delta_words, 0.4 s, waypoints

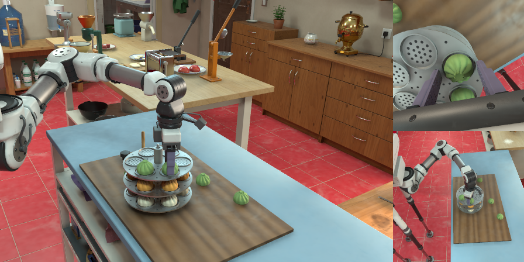R -57 542 997, 0 100 -1, 15 -1 -99, 60. Base. Camera 706, 1 40 92, 100 -4 0

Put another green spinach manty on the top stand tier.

R right 58 up 30 away 6 cw 1 B500500500
